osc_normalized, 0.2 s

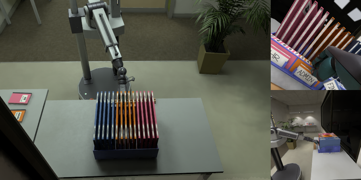R 737 89 86, 46 -5 -89, 87 -19 46, 10, tips 14 35 122, 24 60 122, 6 60 123, -8 29 66, -17 31 57. Base. Camera 1680 -106 1359, -62 18 -76, 24 97 3

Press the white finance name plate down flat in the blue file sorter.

[0.000, 0.000, 0.000, 0.000, 0.000, 0.000, 0.77, 0.000, 0.000, 0.000, 0.000, 0.000, 0.000, 0.000, 0.000, 0.000, 0.001, 0.012, 0.043, 0.000, 0.000, 0.020, 0.000, 0.000, 0.000]
